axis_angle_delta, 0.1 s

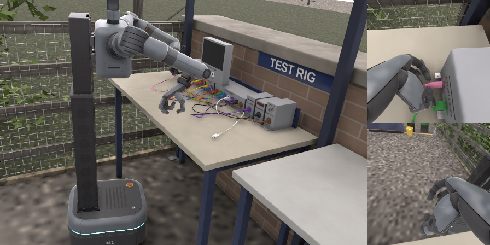R 279 -436 990, 4 -47 -88, -97 19 -15, 18, tips 17 23 108, 26 71 109, 6 44 75, -13 40 67. L 543 536 876, 57 -10 -81, 50 -74 45, 6, tips 17 -30 107, 25 -62 109, 6 -44 75, -13 -40 66. Base. Camera -25 -1766 1568, 24 88 -41, 97 -23 7

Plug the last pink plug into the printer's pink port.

right gripper: 1.8; thumb: 0.0 0.0 0.0; index: 0.0 0.0 0.0; middle: 0.0 0.0 0.0; ring: 0.0 0.0 0.0
left position: -0.6 -0.1 -0.1; gripper: 0.6; thumb: 0.0 0.1 0.0; index: 0.0 0.0 0.0; middle: 0.0 0.0 0.0; ring: 0.0 0.0 0.0
base: 0.0 0.0 0.0
